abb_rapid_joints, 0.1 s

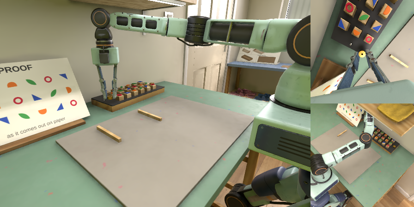R joints 18 86 95 63 -88 97 -92, 645 149 76, -2 1 -100, -67 -75 1, 24. Torso joints 315. Base. Camera 23 547 301, 63 -69 -36, -74 -67 0
MoveAbsJ [17.8,86.3,95.4,63.2,-88.1,96.9,-92.5], vmax, fine, tool0;
g_MoveTo 24.1;
Set_torso [314.6];
Set_base [0.0,0.0,0.0];

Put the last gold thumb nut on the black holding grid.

MoveAbsJ [11.8,85.9,94.7,49.7,-89.9,96.2,-106.5], vmax, fine, tool0;
g_MoveTo 13.4;
